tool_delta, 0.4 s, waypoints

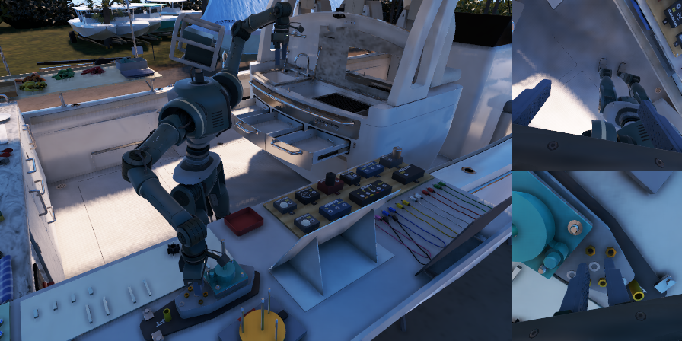R -167 780 657, 0 100 -1, -5 -1 -100, 20. L 115 330 1574, 0 100 0, -31 0 -95, 110. Base. Camera 865, 0 51 86, 100 0 0

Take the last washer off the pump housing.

R530504481500500464500 L500500500 B500500500
